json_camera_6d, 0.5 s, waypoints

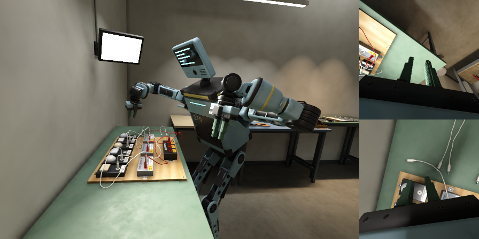R -365 -25 1345, -28 82 50, 81 -8 58, 27. L 151 63 697, -22 97 10, 54 20 -82, 27. Base. Camera 443, 5 -98 -21
{"right": {"position": [-0.365, -0.025, 1.345], "rotation": [-0.512, -0.570, 0.642, 0.812, -0.078, 0.578], "gripper": 0.027}, "left": {"position": [0.151, 0.063, 0.697], "rotation": [0.815, 0.129, 0.565, 0.536, 0.203, -0.820], "gripper": 0.027}, "base": [0.000, 0.000, 0.000]}

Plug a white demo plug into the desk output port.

{"right": {"position": [-0.386, -0.015, 1.388], "rotation": [-0.730, -0.668, 0.146, 0.347, -0.178, 0.921], "gripper": 0.027}, "left": {"position": [0.150, 0.062, 0.697], "rotation": [0.815, 0.130, 0.565, 0.536, 0.203, -0.820], "gripper": 0.027}, "base": [0.000, 0.001, -0.001]}
